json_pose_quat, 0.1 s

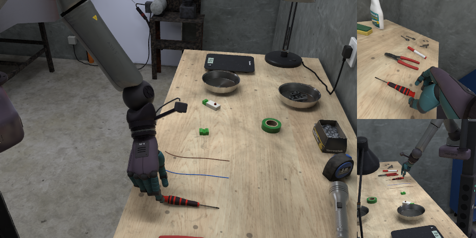R 341 410 942, 22 22 -95, 71 -70 0, 22, tips 15 21 124, 15 72 125, 6 44 74, -10 40 66, -21 39 60. Camera 814 107 1526, -67 49 -56, 59 81 1
{"arm": {"position": [0.341, 0.410, 0.942], "rotation": [0.059, -0.912, -0.380, -0.144], "gripper": 0.022, "thumb": [0.015, 0.021, 0.124], "index": [0.015, 0.072, 0.125], "middle": [0.006, 0.044, 0.074], "ring": [-0.010, 0.040, 0.066], "little": [-0.021, 0.039, 0.060]}}

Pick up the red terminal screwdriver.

{"arm": {"position": [0.350, 0.419, 0.920], "rotation": [0.060, -0.912, -0.380, -0.144], "thumb": [0.015, 0.020, 0.124], "middle": [0.006, 0.044, 0.075], "ring": [-0.010, 0.040, 0.065]}}
